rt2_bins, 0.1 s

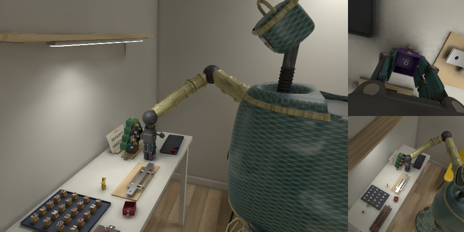R 685 -242 30, 1 -1 -100, -10 99 -1, 47. Base. Camera 106 847 722, 35 -87 -34, -92 -38 3

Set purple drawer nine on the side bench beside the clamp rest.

0 128 128 128 128 128 128 123 128 128 128
